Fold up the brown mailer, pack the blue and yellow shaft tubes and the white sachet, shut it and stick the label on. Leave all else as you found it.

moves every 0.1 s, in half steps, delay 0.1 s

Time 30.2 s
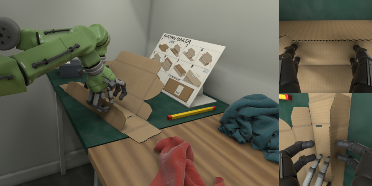C523 R487583412536588531434548442044t518469630i518530628m482534630r482469630e429535325 L467591444501600501433500575126t519575646i518424646m482424646r482575646e396529413

R508506508m500491499 Li500505502m500503502
R484492487496502504500i500501501m500493500
R465480471492502510500i500502502m500496501 Lt498496502i500506502m500504502
R453488460490500512500i500503502m500498502
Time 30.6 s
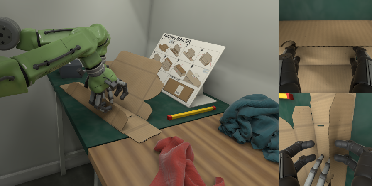C523 R486582412536588531434547442042t518469630i518528629m482527628r482469630e429535325 L467591444500600501433500574126t519575646i518424646m482424646r482574647e396529413

R451498458488502512500i500503501m500500502 Lt497495502i500507502m500505501
R461490461490506512500
R477474463494514514500m500502501
R509464472495534522500m500504500 Li500507503m500505502r500498501
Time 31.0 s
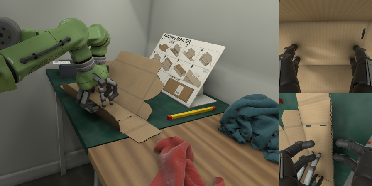C523 R478580404530592525430539441045t518469630i518530630m482526630r482469630e427533320 L467591444500600501433500574126t518575646i518424646m482425646r482575646e396529413

R535462481493552530500 Lt498494502i500508503
R544470488493562528500m500503500
R542482488495566522500 Lm500506503
R541492485497570516500 Li500509503
